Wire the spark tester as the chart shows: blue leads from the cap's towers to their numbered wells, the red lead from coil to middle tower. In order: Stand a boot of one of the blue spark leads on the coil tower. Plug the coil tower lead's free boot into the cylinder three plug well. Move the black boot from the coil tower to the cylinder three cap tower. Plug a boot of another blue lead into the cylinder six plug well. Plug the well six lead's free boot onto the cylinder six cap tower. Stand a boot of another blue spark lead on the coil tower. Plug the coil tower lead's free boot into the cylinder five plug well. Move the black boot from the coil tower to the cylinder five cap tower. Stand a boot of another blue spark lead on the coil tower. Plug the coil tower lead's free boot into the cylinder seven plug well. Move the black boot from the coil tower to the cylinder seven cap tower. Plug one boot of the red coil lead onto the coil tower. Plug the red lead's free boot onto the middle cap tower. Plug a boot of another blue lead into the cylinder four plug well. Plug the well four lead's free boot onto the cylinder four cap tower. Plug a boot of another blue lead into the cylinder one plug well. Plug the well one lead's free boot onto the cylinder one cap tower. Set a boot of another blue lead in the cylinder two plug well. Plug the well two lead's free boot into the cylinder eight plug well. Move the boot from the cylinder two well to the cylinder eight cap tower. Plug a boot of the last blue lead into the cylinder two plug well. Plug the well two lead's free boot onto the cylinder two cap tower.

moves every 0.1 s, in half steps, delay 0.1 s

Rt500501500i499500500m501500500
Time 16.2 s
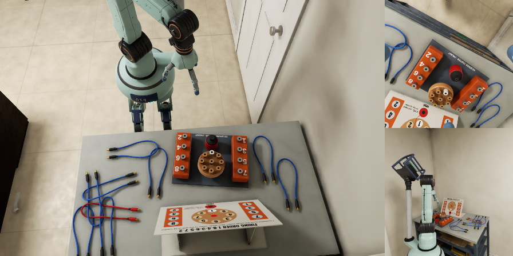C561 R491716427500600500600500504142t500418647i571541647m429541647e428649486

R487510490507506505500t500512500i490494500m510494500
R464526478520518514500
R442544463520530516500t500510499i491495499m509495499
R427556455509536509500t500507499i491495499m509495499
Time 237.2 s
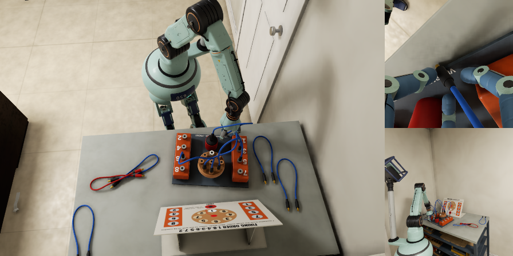C561 R538797407491599492542497409034t500475647i521512647m479512647e509667454

Rt500504500i496498500m504498500
R500502502t500508500i493496500m507496500
Rt500514494i483490491m517490491
Rt500528482i467481472m533481472
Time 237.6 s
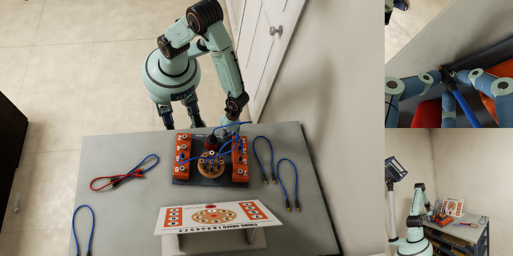C561 R538797408491599492542497409018t500483646i514509646m486508646e509667454

Rt500533475i464477462m535480463
Ri466478465m531482469
Ri467478467m529483472
Ri468478467m528485473
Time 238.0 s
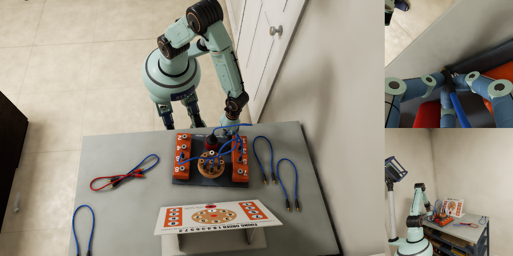C561 R538798409491599493542498409006t500486644i509508642m494502640e509667454

hold
hold
R500496500i469477468
R497494508
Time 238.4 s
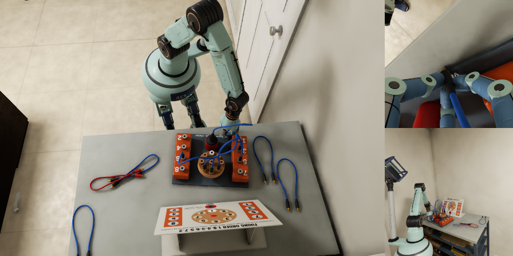C561 R538798409491599493542498409006t500486644i509508642m493502640e509667454

R495496514
R492500517t500527481i474478475m525489480
R495504512t500522486i480480482m519492487
R497506506t500517490i484484487m515494491
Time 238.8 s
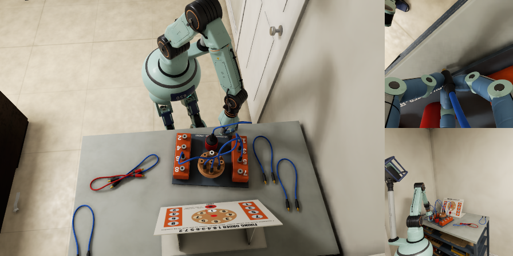C561 R537797411491599492542497409006t500486644i509508642m493502640e508666455

R500504502t500506497i494494496m505497497
Rt500499500i500501500m499500500
Rt500498500i501501500m498501500
Rt500496500i503502500m497502500
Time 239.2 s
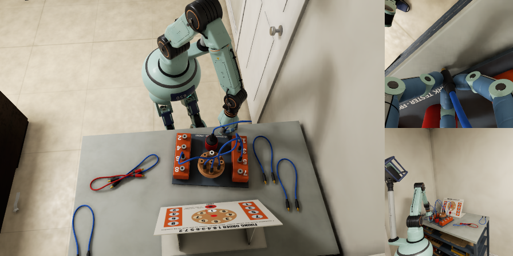C561 R536798412491599492542497409011t500483645i511509644m492503641e508666455

hold
Rt500498500
Rm498501501
Rt500499500i503501501m495503502
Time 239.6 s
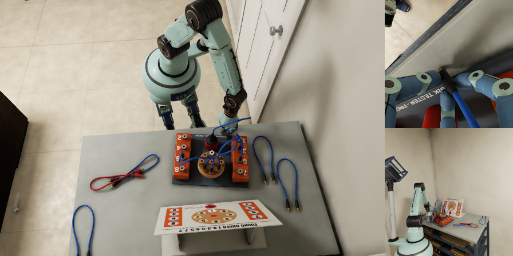C561 R536798412491599492542497409017t500480645i513510643m489505641e508666455

Rt500497501i506501502m493505504
Rt500496502i506501503m492506504
Ri505501502
Rt500498501i503501501m496503502
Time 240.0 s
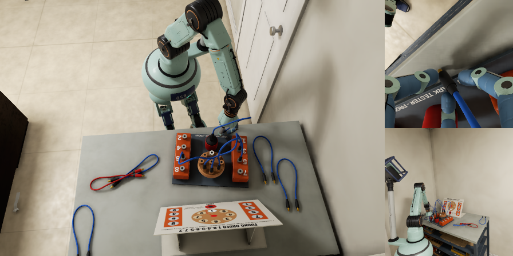C561 R536798412491599492542497409028t500477646i519511646m482510645e508666455

hold
Rt500499500i502501500
Rt500506500i496497500m505497500
Rt500506499i496497499m505498499
Rt500516493i480489490m520489489
Rt500504500i497498500m504498500
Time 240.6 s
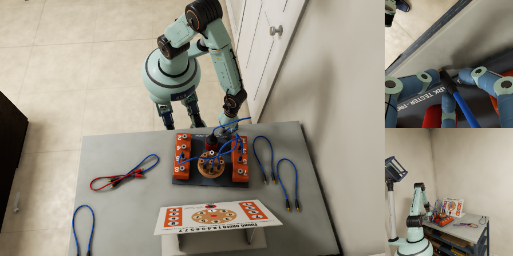C561 R536798412491599492542497409025t500480646i518510646m482510646e508666455

Rt500498502i503502502
Rt500508496i490494494m510494494
Rt500525484i469482476m530483475
Rt500534475i461477461m538478460
